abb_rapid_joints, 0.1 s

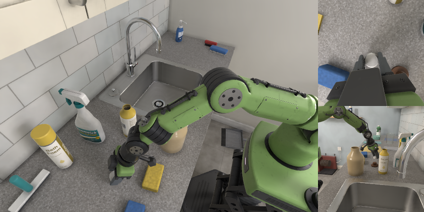R joints -23 66 17 70 10 18 -19, 543 316 41, 34 27 -90, 63 -78 1, 41. Torso joints 336. Camera 318 470 656, 27 -63 -73, -90 -43 4
MoveAbsJ [-22.5,66.5,16.7,69.8,10.3,18.3,-18.9], vmax, fine, tool0;
g_MoveTo 41.1;
Set_torso [336.0];

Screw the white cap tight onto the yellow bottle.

MoveAbsJ [-17.7,59.9,16.6,74.4,4.5,20.2,-24.9], vmax, fine, tool0;
g_MoveTo 31.5;
